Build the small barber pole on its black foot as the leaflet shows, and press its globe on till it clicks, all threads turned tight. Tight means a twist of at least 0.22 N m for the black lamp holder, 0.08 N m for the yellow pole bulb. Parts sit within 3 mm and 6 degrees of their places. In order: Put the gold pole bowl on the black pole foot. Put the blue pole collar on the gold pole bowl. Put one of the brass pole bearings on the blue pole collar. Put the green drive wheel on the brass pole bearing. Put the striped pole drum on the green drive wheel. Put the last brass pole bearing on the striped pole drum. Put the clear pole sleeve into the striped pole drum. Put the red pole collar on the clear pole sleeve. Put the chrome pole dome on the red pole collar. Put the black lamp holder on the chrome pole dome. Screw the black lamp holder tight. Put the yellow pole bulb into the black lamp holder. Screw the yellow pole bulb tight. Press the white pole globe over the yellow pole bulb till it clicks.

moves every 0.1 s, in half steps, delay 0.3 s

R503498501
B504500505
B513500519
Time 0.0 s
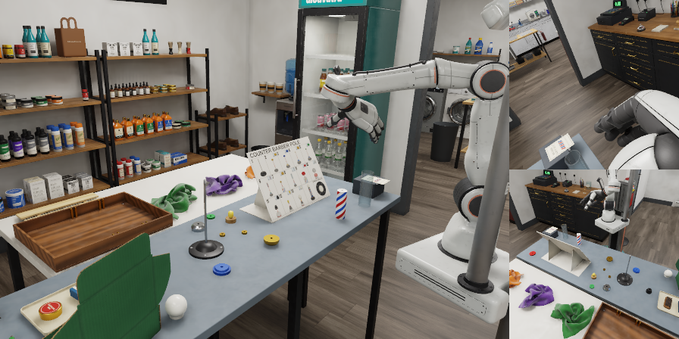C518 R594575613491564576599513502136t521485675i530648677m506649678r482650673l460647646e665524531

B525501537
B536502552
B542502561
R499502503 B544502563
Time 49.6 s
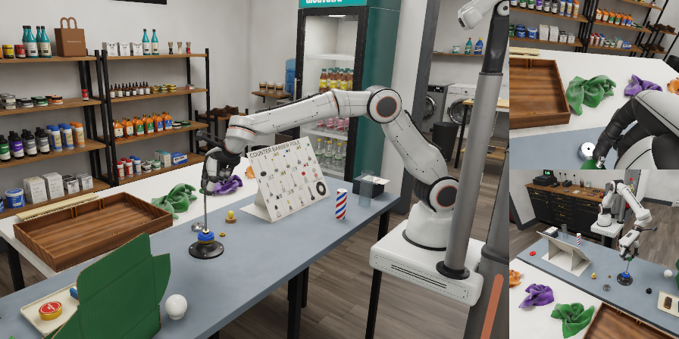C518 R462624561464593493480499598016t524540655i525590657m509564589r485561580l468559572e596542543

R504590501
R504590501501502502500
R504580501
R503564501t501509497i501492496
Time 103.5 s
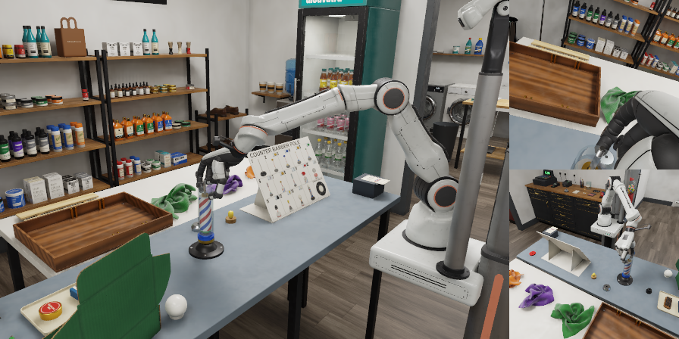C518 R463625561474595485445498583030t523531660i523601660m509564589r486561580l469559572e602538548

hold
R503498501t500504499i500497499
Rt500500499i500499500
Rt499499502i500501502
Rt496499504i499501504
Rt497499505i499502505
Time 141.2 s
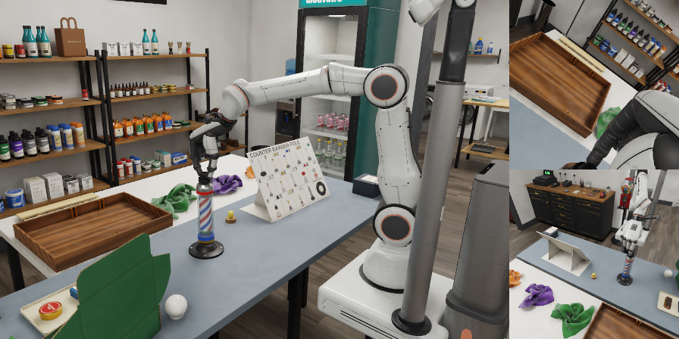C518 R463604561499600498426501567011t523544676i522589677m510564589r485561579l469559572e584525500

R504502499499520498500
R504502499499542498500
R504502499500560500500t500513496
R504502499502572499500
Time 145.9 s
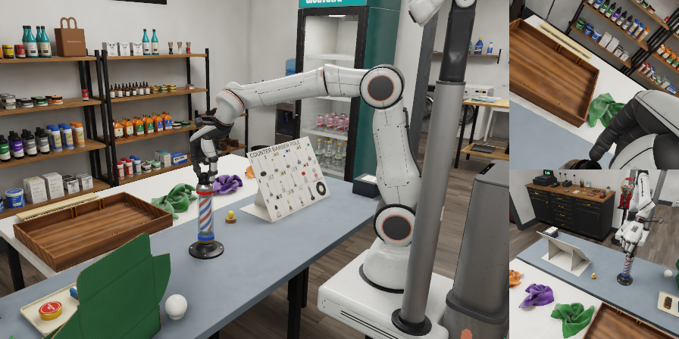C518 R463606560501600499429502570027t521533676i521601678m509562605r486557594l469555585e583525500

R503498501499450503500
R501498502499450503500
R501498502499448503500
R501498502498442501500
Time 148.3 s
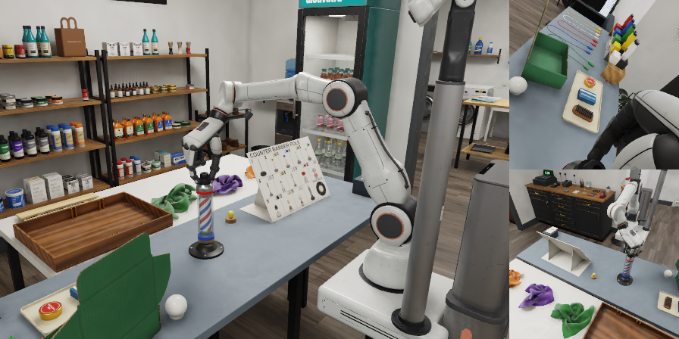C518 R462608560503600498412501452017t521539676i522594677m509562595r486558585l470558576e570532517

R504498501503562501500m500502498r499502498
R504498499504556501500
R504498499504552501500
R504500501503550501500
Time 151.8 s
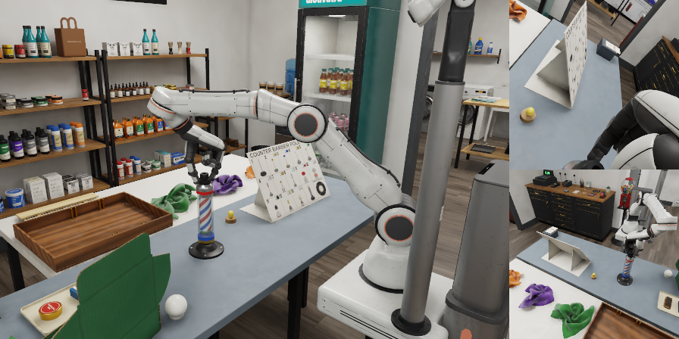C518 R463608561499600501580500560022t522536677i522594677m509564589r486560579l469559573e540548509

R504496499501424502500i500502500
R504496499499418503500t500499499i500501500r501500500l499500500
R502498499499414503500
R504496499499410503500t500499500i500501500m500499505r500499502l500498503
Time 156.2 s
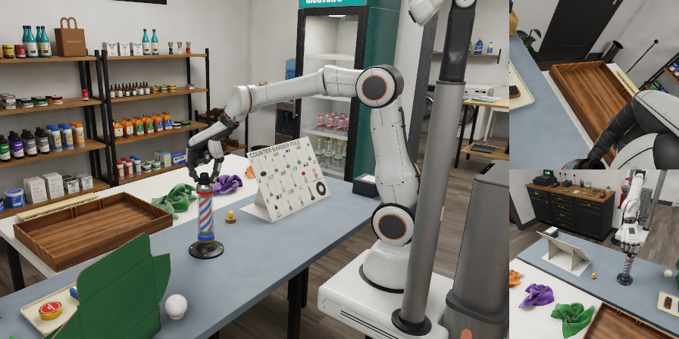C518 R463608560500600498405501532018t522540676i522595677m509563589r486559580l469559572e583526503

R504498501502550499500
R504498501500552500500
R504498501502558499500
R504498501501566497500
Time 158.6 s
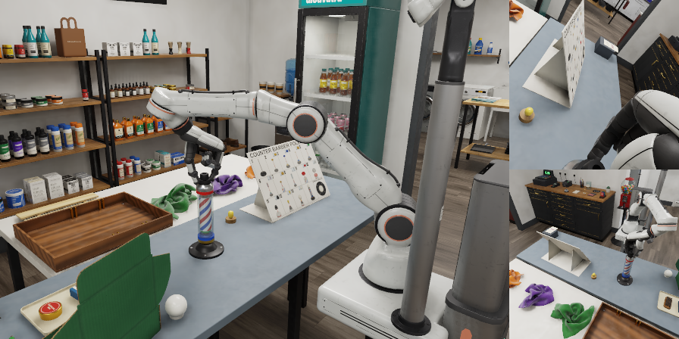C518 R462608561498600502585500553019t522539676i522594677m509564589r486561579l469559572e538550510

hold
R504498501
Rt501517496
R504498501497496499500t501508498i501493498
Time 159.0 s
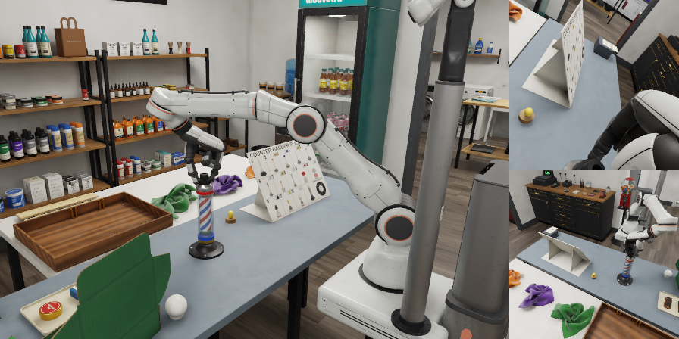C518 R462608560498600503585500552018t522539676i522594677m509564589r486561579l469559572e538550510

R506498500496494499500t500499500i500499500
R509498501497482499500t500499500i500501500
R507498502497464499500t499499500i500502500r501500500l499500500
R504498501498444501500t499499500i500503500
R504498501501430502500t499499500i500503500
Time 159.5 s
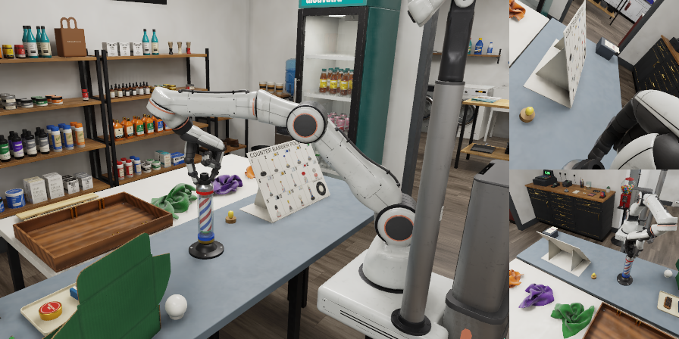C518 R463608561499600501580500560022t523536677i522595677m509564589r486561579l469559572e539549509

R504496499501424502500t499499499i500501500r499500500l501500500
R502496499499418503500
R502498499499414503500
R504498501499410503500t500498500i500501500m500498507r500497504l501498505
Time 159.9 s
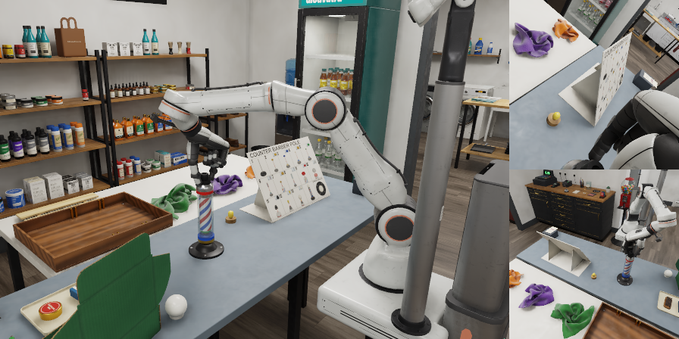C518 R463608561500600500540500592025t522534676i522598677m509564589r486561579l468559572e553537504

R504496499499408504500m500497510r500497509l501499505
R502496499499410504500i500502501m499499512r500500506l501498508
R502496499501422504500m499500508r500499503l501499504
R503496501499430504500i500501500m500501505r500500503
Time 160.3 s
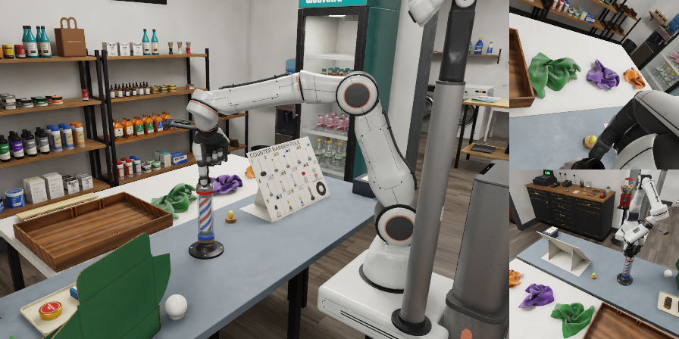C518 R463608561501600498483502598025t522533676i522598677m509561595r486558584l469558576e572528501

R504496501499436504500m500501503l500500502
R503496501499442504500r500500503
R503496501499446504500m500500502r500500503l500500502
R503496501499450504500m500500501r500500503l501500502
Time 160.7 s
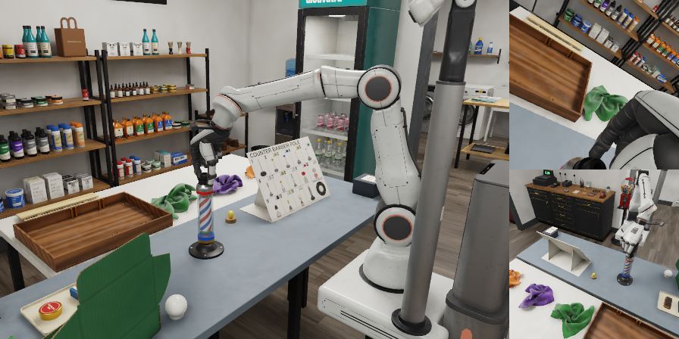C518 R463608560501600499430502572027t522533676i522601678m509562604r486558590l469557581e581525500

R503496503499450504500r500500503
R501496504499450503500r500499502l501499501
R501496502499450503500
R500496500497448503500l500499501
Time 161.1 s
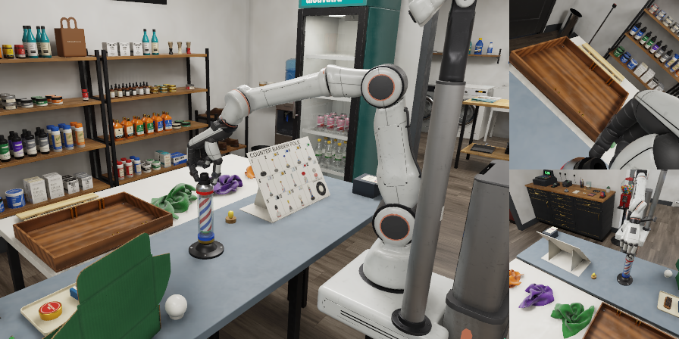C518 R463608560501600499411502545027t522532676i522601678m509562605r486558593l470557584e583525502

R501496502497446503500
R501498504499442503500
R503498501499438503500
R503496501499430503500
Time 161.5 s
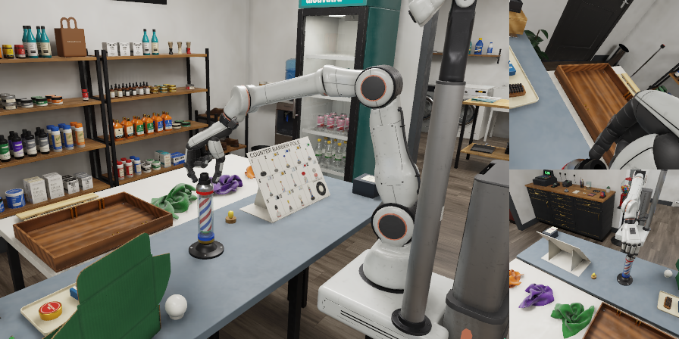C518 R462608560502600499400502508027t522532676i522601678m509562605r486557594l470555585e580527506

R501496502498422501500
R501498502498418501500
R501500502498414501500
R502498499497416499500t500501500i500499500
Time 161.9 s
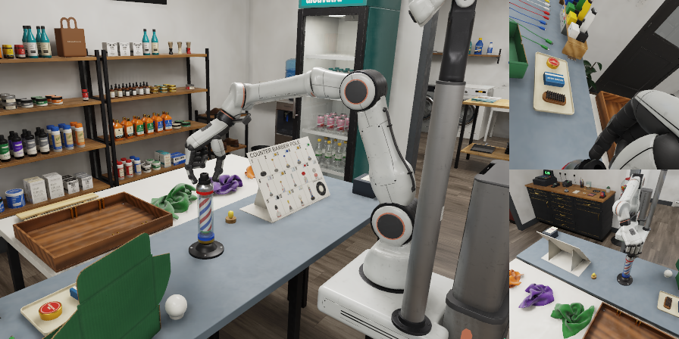C518 R462608560501600500413501451027t522532676i522601678m509562605r486557594l469555585e571531516

R502498499497428499500t500506500i500493500
R500500500497444499500
R500500500497466499500t500503500i500496499m500500499r500500499l501500499
R502500499497490499500t500509498i501492498m500500496r500500496l501501497
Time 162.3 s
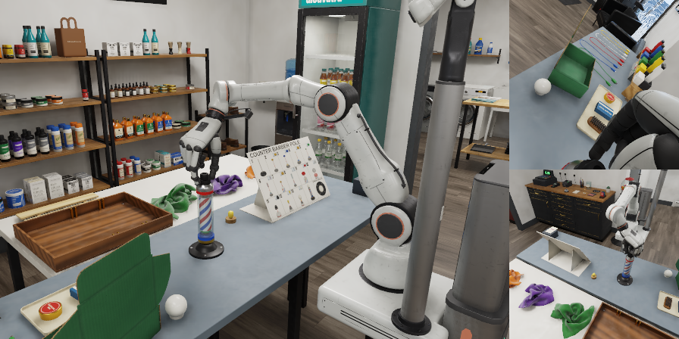C518 R463608560501600501453501412022t522536676i522597678m509562605r486557594l469555585e556542527

R503498501497516499500t501515496i502486496m500500495l501501496
R503498501499540498500t501516496m500500495r500500496l501501496
R504498501500560500500t501516497i501486497m500500495r500500496l501501496
R504496501501576502500m500500496r500500496
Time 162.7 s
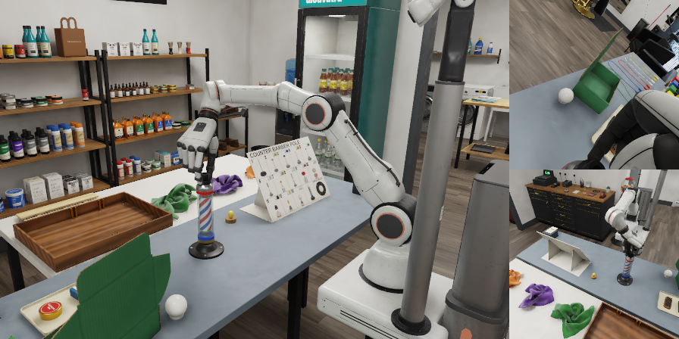C518 R462608560502600500456501410019t522538676i522594677m509562601r486557591l470556582e553546529

R503496501501582502500t502515497m500500496r500501496l500501497
R503498501503584503500i502485496m500500496r500501496l500500497
R503498501503580503500m500500496r500501496l500501497
R504498501503572503500m500500496r499501496l500501497
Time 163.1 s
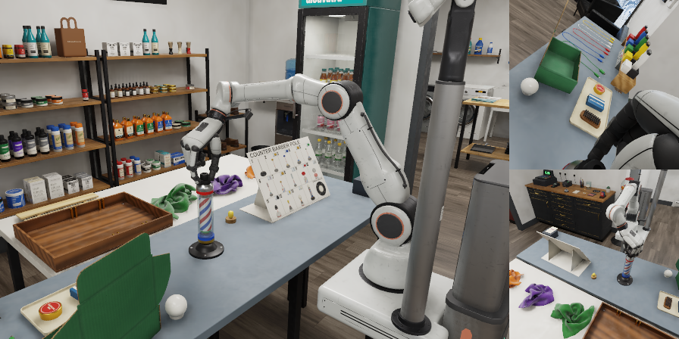C518 R462608560503600498414502450018t521539676i522594678m509562595r486557585l470558577e565535521

R504498501503564503500
R504498501505562502500t502515496m500502498r499502498l500501498
R504498501504558501500
R504498501503554501500
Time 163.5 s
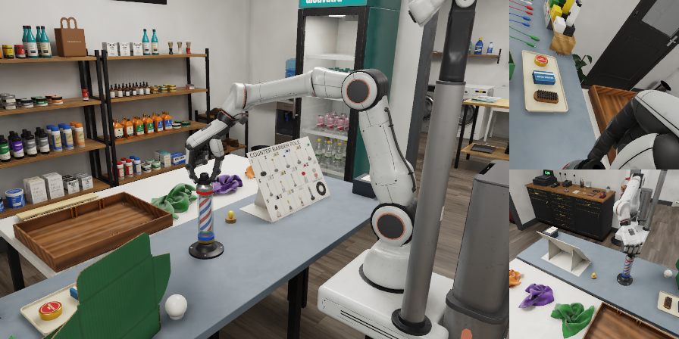C518 R462608560502600497400501494018t521539676i522594678m509562591r486558581l469559574e577528509

R504498501503550501500r500502499
R504500501504550499500
R504500501504548499500
R504498501502548499500
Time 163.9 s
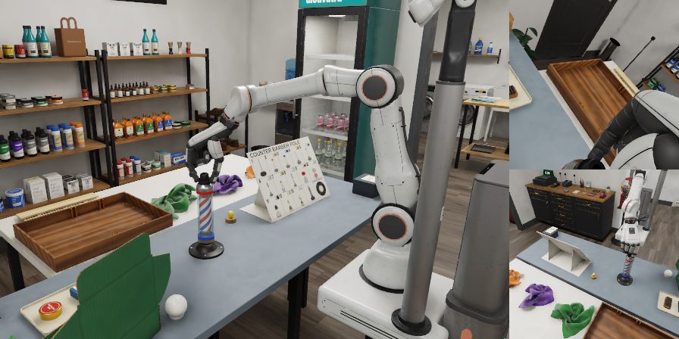C518 R462608561500600497406501535019t522539676i522594678m509564589r486560580l469559572e583526503

R504498501502550499500
R504500499502550499500
R504500499501556497500
R504498501501564497500
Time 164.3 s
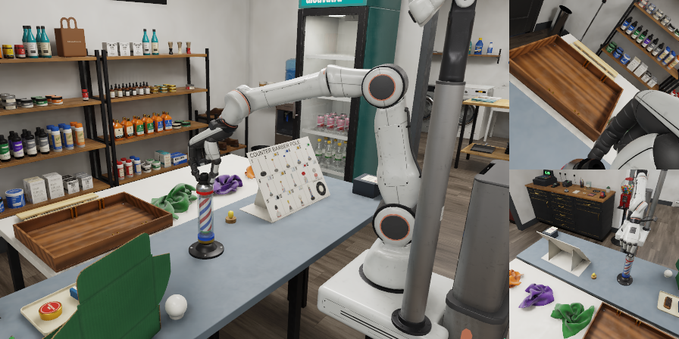C518 R462608561499600498425501566019t523539676i522595678m509564589r486561580l469559572e583525500

R504500501501572497500
R504500501501580497500
R504500501501590497500
R504500501501592497500
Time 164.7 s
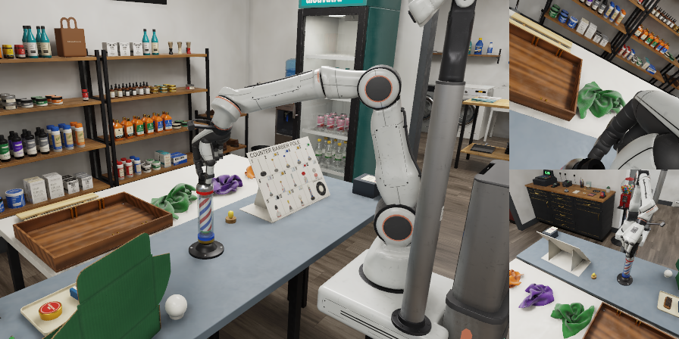C518 R463608561498600498463501593019t523539676i522594678m509564589r486561580l469559572e578526500

R504500501499588496500
R504500501499584496500t499515496m500500499
R504500501499578496500
R504498499499574498500
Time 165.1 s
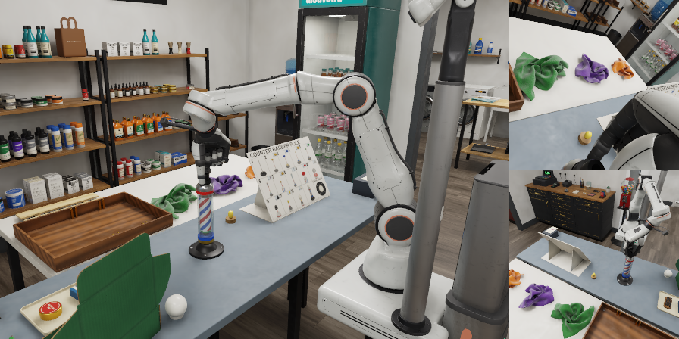C518 R463608561497600500529500596019t524538676i522594677m509564589r486561580l469559572e560533503

R504498501497566499500
R506498500497554497500
R504500501497534499500
R504500499
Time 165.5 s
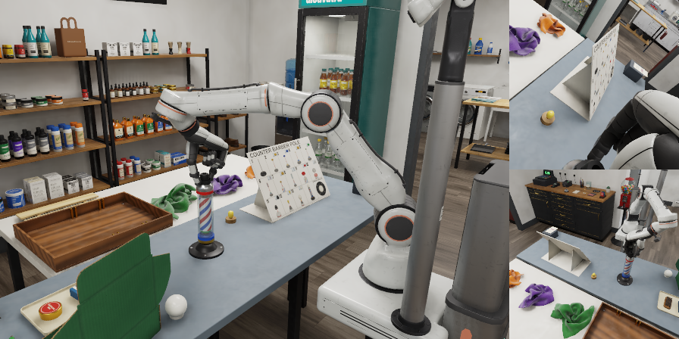C518 R463608561498600502575500566019t523538676i522593677m509564589r486561580l469559572e543545508

hold
hold
R504498501500500500500
hold
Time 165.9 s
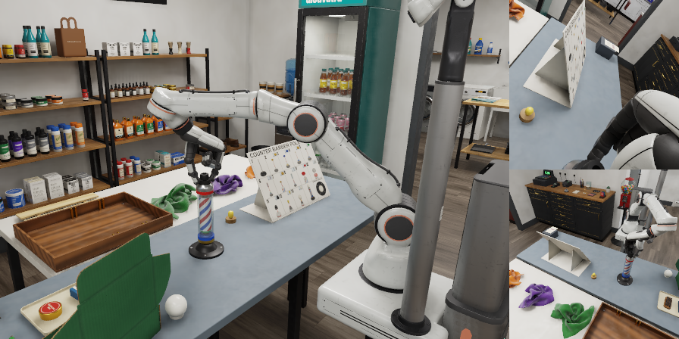C518 R463608561498600502584500554019t522538676i522593677m509564589r486561580l469559572e538550510

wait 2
Rt500516496i502488497
R504498499497496499500t500508499i501494499
R504498499497492499500t500499500i499500500
R506498500497476499500i500501500
R506498500498456501500t499498500i500501500
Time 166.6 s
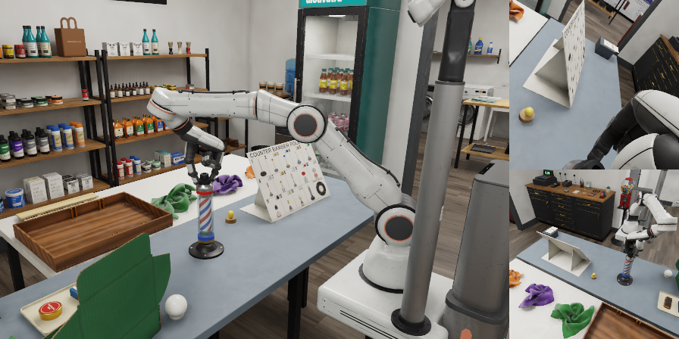C518 R463608561498600502585500553020t522538676i522593677m509564589r486561580l469559572e538550510

R504498501498438501500i500502500
R502498499501428502500t500499500i500502500
R502498499501420502500r501500500l499500500
R502496499499416503500i500501500
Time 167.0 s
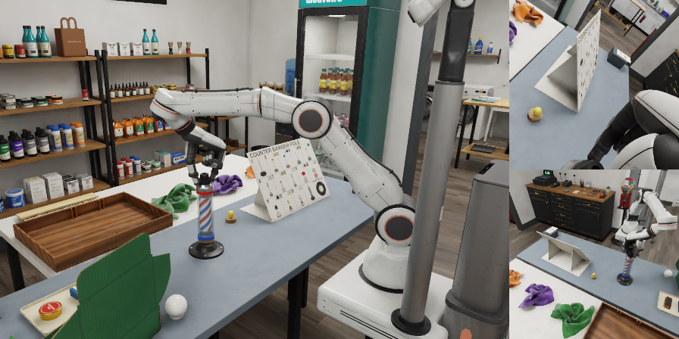C518 R463608561499600500570500571023t522535676i522595678m509564589r486561580l469559572e546543507

R502496499499414503500t500499500i500502500m500498507r500498506l500499502
R502498499499408504500t499499500i499503500m500497510r499498505l502497507
R504498499499406504500m500498511r499496506l501498505
R504496499499414504500m499500509r500498507l501498507
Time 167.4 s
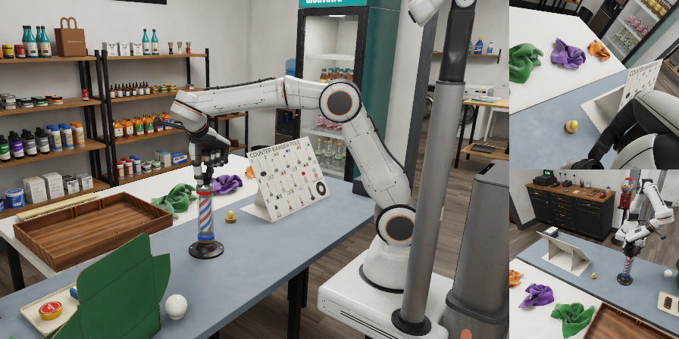C518 R463608561500600499511501599025t522534676i522597678m509563591r487560581l468559573e564531502

R502494499500426506500i500501500m499502505r500499506l501499506
R502496499499432504500m500501503r500501505l501499505
R503496501499440504500m500501502r500500503
R501496502499446504500m500500502
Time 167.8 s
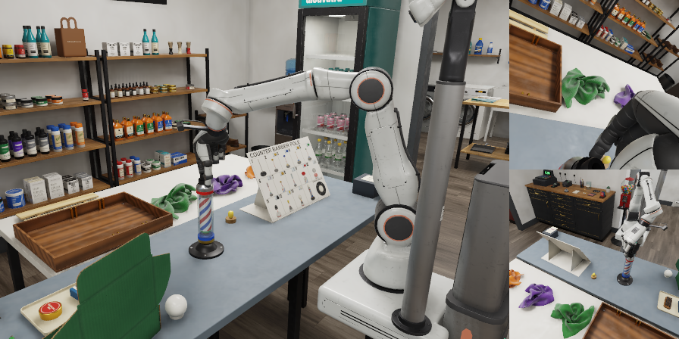C518 R463609560501600499450502586026t522533676i521600678m509561603r486557591l469556582e579526500

R503496501499450504500
R503496501499450504500
R501496502499450503500
R501496502499450503500
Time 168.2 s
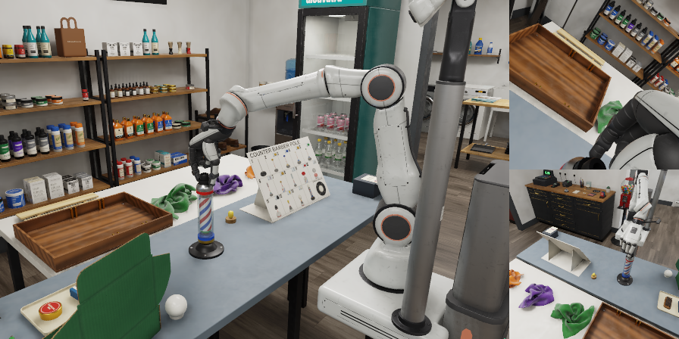C518 R463609560501600499422502562027t522533676i521601678m509562605r486557593l470555584e583525501

R501496502499450503500
R501496502497450503500
R501496502497446503500
R501498502499440503500
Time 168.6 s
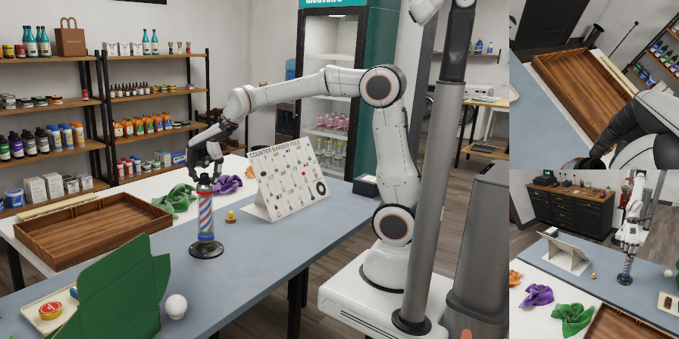C518 R463608560502600499404502529027t522533676i521601678m509562605r486557593l470555584e582526504

R501496502499438503500
R501498502499432503500
R501498502496424501500
R501498502496418501500
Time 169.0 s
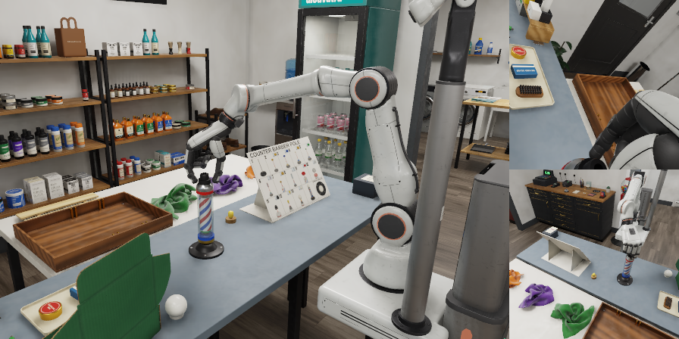C518 R463608560502600500402502482027t522533676i521601678m509562605r486557593l470555584e575529511

R501498502498416501500
R500498500497418499500t500503500i500498500
R499498498497428499500t500508500i500492500
R500500500497448499500t500506500
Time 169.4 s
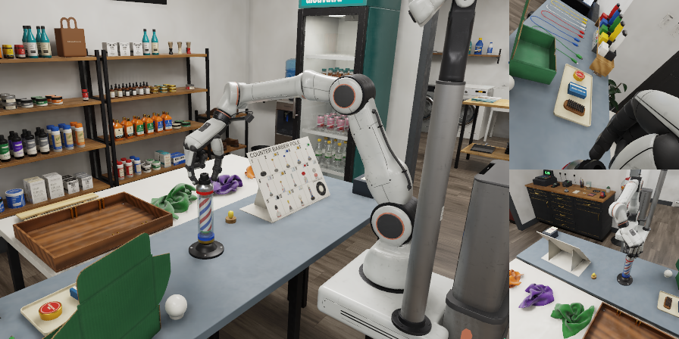C518 R463608560501600500423501436027t522533676i521601678m509562605r486557593l470555584e563537523

R502500499497472499500t500503499i500496499m500500499r500500499
R502500499497496499500t500509498i501493498m500500496r500501496l501501497
R502498499499522498500t501515496i502487496m500500495r500500496l501501496
R502498499500544500500t501515496m500500495r500500496l501501496
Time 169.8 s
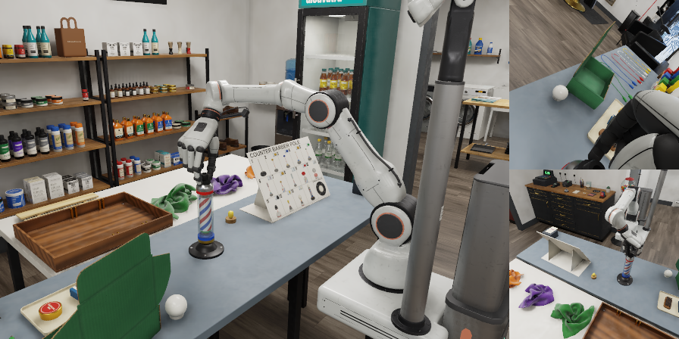C518 R462608560501600500461501408020t522537677i522595678m509562605r486557593l470555584e552547530

R502498499501564502500t502516496i502486497m500500495r500500496l501501496
R503496501501578502500m500500496r500500496
R503496501501580502500m500500496r500501496l500501497
R503498501503582503500m500500496r499501496l500501497
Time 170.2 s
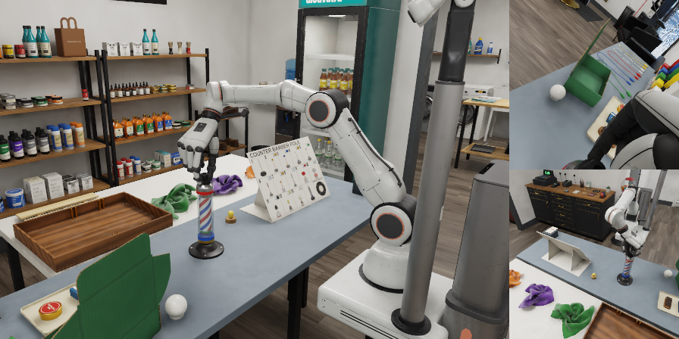C518 R462608560503600499442501419018t521539676i522594677m509562599r486557588l470556580e559540525

R504498501503580503500m500500496r499501496l500501497
R504498501503570503500m500501496r499501497l500501497
R503498501503564503500
R504498501505560502500m500502498r500502498l500501498
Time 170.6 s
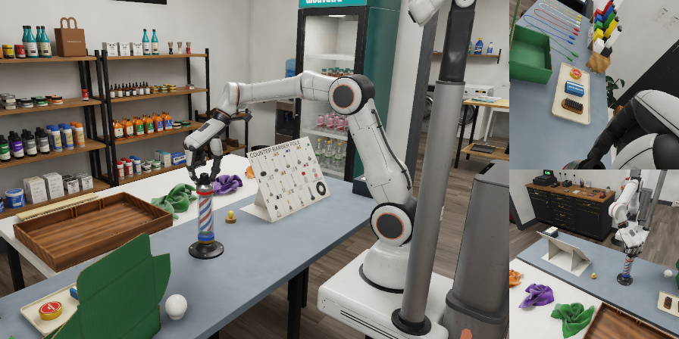C518 R462608560503600498406502466018t521539676i523594678m509562593r486558583l470558575e573530514

R504498501504556501500
R504498501504552501500
R504498501502550499500m500500499r499502499
R504498501502550499500
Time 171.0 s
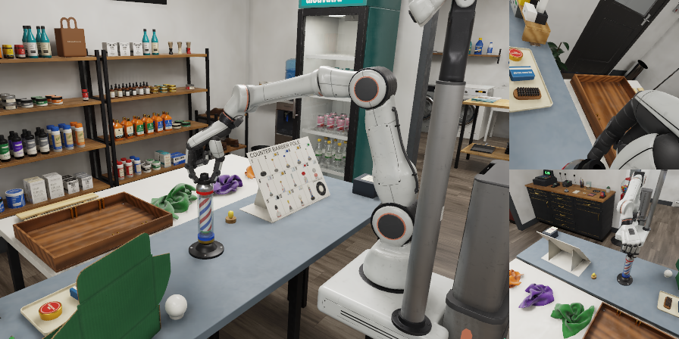C518 R462608560501600497401501513018t521539676i523594678m509564590r486559580l469559573e581526505

R504500501502550499500
R504500499502550499500
R504500501502548499500
R504500501501550497500
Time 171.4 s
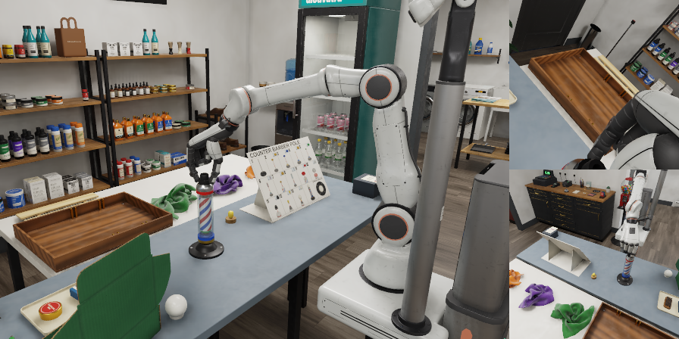C518 R462608560500600497413501549018t522540676i523595678m509564589r485561579l469560572e584525501

R504500501501558497500
R504500501501566497500
R504500501501572497500
R504500501501582497500
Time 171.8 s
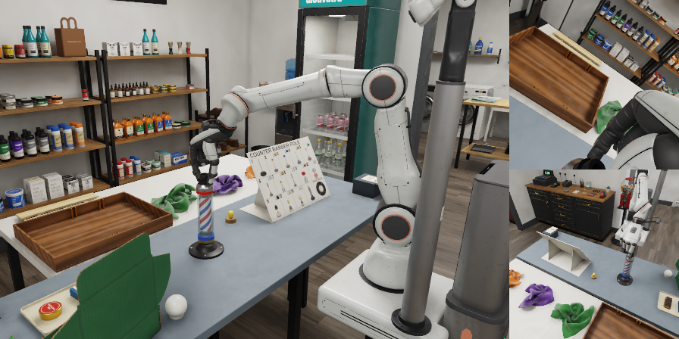C518 R462608560499600498438501578018t522540676i523595678m509564589r485561579l469560572e582525500

R504500501501590497500
R504500501501590496500
R504500501499588496500
R504500501499584496500
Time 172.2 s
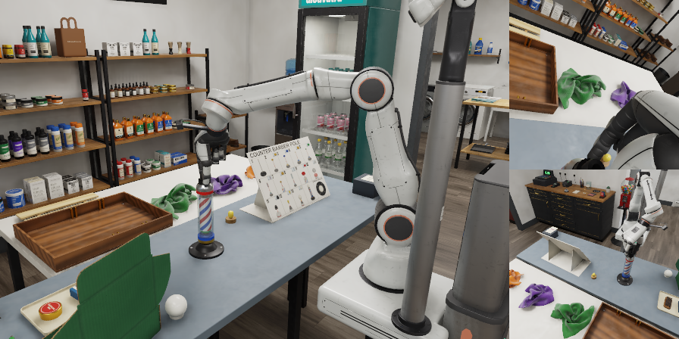C518 R462608561497600499491500600018t523539676i523594678m509564589r485561579l469560572e569529501

R504500499499578496500
R504500499497572497500
R506500500497564499500
R506500500497550499500
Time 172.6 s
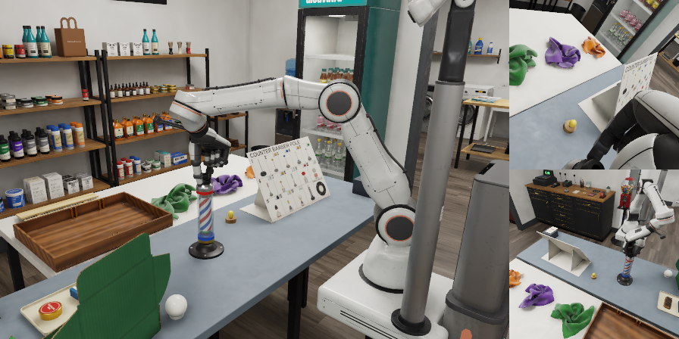C518 R462608561498600501552500585019t523539676i523593678m509564589r485561579l469560572e550540505

R504500501497530499500
hold
hold
hold
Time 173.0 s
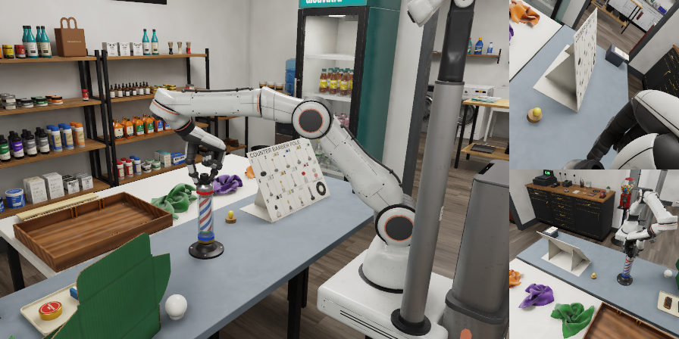C518 R462608561498600502584501554019t522538676i523593678m509564589r485561579l469560572e539550510

R504498501500500500500
hold
hold
hold
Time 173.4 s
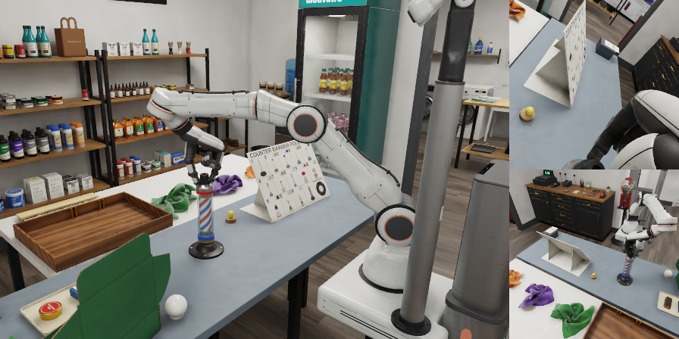C518 R462608561498600502585500553019t522538676i523593678m509564589r485561579l469560572e538550510

R504498501497496499500t502514497i501489497
R506498500497492499500t501506499i500495499
R506498500497476499500t500499500i500501500
R506498500498456501500
R504500499498438501500t499499500i501502500
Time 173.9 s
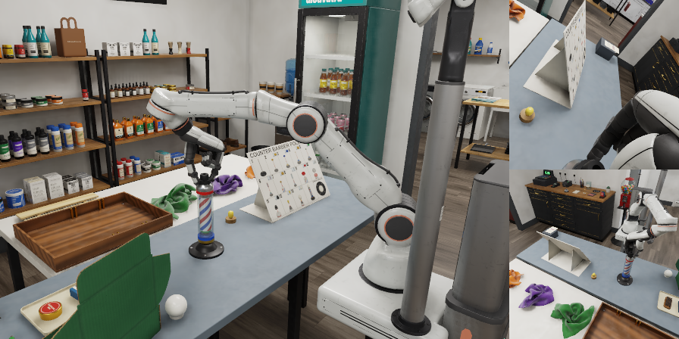C518 R463608561499600502582500557020t523537676i522593678m509564589r485561579l469560572e538550510

R504498499498428501500t499499500i500503500r501500500l499500500
R503498501499422503500t499499500
R503496501499416503500
R502496499499412503500t499499499
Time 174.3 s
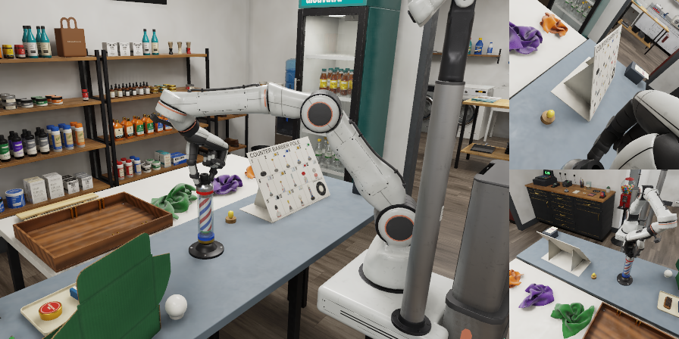C518 R463609561500600500554500584024t523535677i523596678m509564589r486561579l468560572e550539505

R502496499499408504500r499500500l501500500
R504496499499406504500t499499500i499501500m500498507r499500504l501500502
R504496499499416504500i499502500m500497510r500498505l501498504
R502496499499424504500m500498511r500497510l502497508
